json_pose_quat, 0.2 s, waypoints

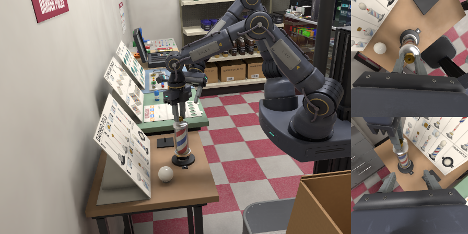R 511 -61 1026, 40 57 -72, 83 -56 0, 69. L 559 60 1002, 0 0 -100, -77 -64 0, 25. Base. Camera 628 1132 1504, -4 -91 -42, -99 9 -8
{"right": {"position": [0.511, -0.061, 1.026], "rotation": [0.174, -0.819, -0.434, -0.334], "gripper": 0.069}, "left": {"position": [0.559, 0.060, 1.002], "rotation": [0.000, -0.905, 0.425, 0.002], "gripper": 0.025}, "base": [0.000, 0.000, 0.000]}

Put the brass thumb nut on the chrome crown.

{"right": {"rotation": [0.174, -0.819, -0.434, -0.333]}, "left": {"position": [0.559, 0.060, 0.997], "rotation": [0.001, -0.905, 0.425, 0.001], "gripper": 0.018}}
